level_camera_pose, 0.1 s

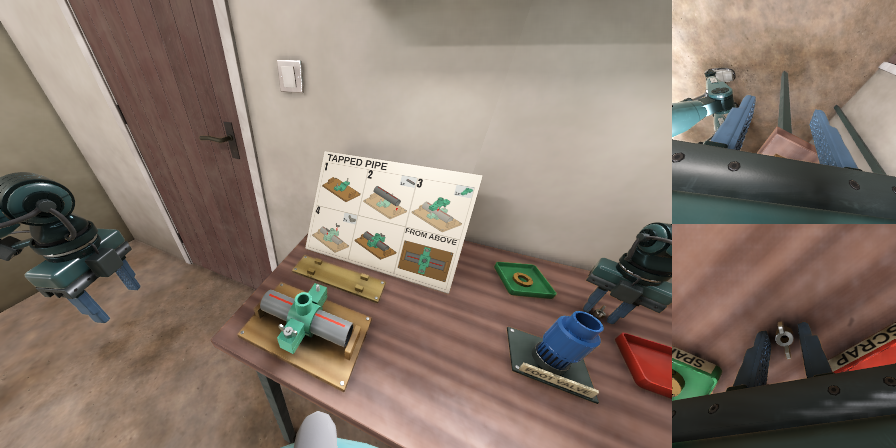R 614 489 340, 1 100 -2, 64 -2 -77, 31. L -400 366 280, 0 100 -1, 9 0 100, 60. Base. Camera 503, 0 58 82, 100 0 0
R654622335501600498564498423031 L400591320500600499509500600060 B500500500

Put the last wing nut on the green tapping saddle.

R654622335501600498564498423000
